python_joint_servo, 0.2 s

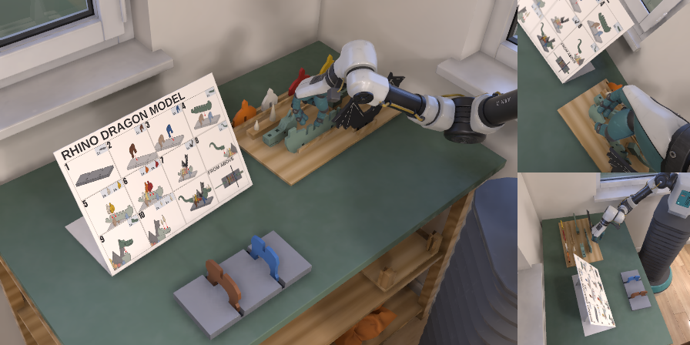R joints 13 37 113 18 -94 32, 458 -422 164, -8 -4 -100, 91 -42 -6, 18, tips 15 30 125, 24 63 125, 7 63 125, -9 40 66, -21 39 59. Torso joints 377. Base. Camera 600 784 1152, -1 -72 -70, -100 -1 3
arm.servo_j([0.228, 0.637, 1.975, 0.319, -1.648, 0.554])
arm.gripper.move(0.018)
arm.move_thumb(0.015, 0.030, 0.125)
arm.move_index(0.024, 0.063, 0.125)
arm.move_middle(0.007, 0.063, 0.125)
arm.move_ring(-0.009, 0.040, 0.066)
arm.move_little(-0.021, 0.039, 0.059)
torso.move(0.377)
base.move(0.000, 0.000, 0.000)

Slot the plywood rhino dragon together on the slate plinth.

arm.servo_j([0.161, 0.729, 1.928, 0.283, -1.601, 0.694])
arm.move_index(0.024, 0.064, 0.125)
arm.move_middle(0.007, 0.064, 0.125)
arm.move_little(-0.021, 0.040, 0.059)
